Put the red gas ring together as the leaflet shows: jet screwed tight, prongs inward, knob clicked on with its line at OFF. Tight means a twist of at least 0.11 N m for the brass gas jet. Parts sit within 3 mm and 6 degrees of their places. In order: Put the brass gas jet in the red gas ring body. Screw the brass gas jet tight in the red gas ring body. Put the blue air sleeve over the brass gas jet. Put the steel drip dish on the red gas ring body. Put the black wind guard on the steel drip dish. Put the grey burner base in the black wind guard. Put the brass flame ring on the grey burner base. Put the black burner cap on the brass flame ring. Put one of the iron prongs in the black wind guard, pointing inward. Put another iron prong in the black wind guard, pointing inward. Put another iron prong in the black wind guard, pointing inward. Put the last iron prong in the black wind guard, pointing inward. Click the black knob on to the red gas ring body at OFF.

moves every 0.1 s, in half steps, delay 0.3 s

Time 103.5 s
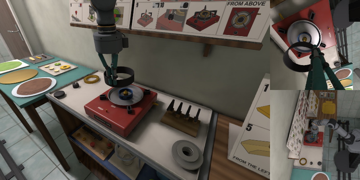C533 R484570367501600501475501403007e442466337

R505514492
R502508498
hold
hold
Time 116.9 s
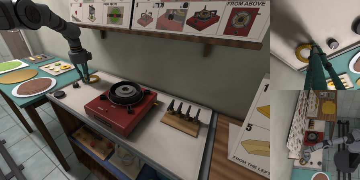C533 R425602433504600506459507409024e409507376

R500486500
R502470498
R513446487502500500500
R526426472e502430478
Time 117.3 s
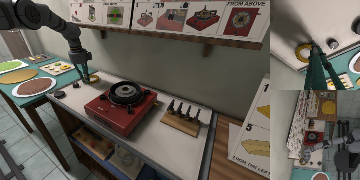C533 R425602433504600506459507409023e409506376

R541412455e508418467
R550410442
R561418432
R570432423
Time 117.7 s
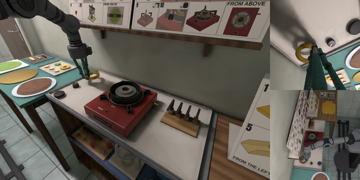C533 R429589429503600507459508409023e410491370

R576456415
R581476410
R585490410
R585498410
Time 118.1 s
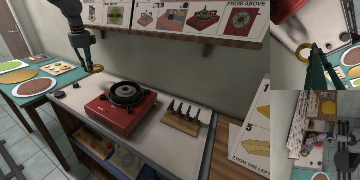C533 R443573414504600508459508409023e416474359

R585500408
R585498408
R585498408
R583498412500500500500e550494454
